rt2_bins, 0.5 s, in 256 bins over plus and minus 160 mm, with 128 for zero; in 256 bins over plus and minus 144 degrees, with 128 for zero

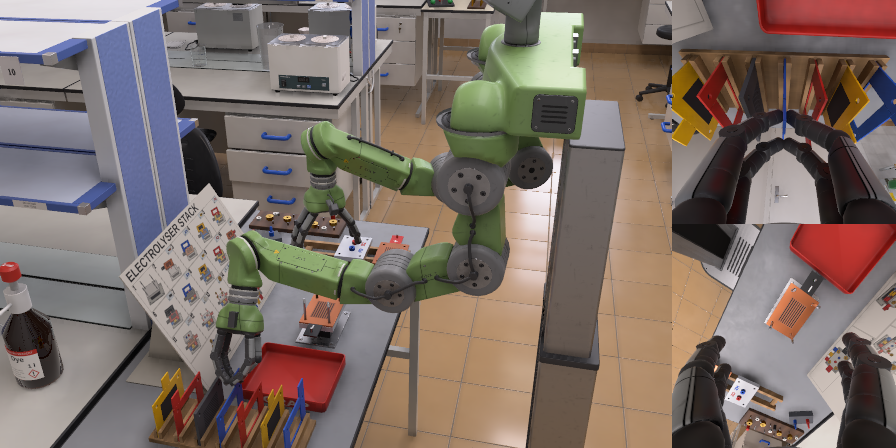R 444 -74 235, 0 0 -100, 82 57 0, 126, tips 18 -74 147, 18 74 147, -18 74 147, -18 -74 146. L 527 311 124, 0 53 -85, -100 -1 0, 0, tips 18 7 147, 18 -8 148, -18 -6 147, -18 6 147. Base. Camera -21 1324 1076, 26 -84 -48, -96 -28 -4

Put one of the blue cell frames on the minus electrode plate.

0 128 128 128 128 128 128 0 128 128 128 128 128 128 128 128 128 128 128 128 128 128 136 128 128 128 255 128 115 120 128 144 115 128 145 115 128 111 115 128 128 128
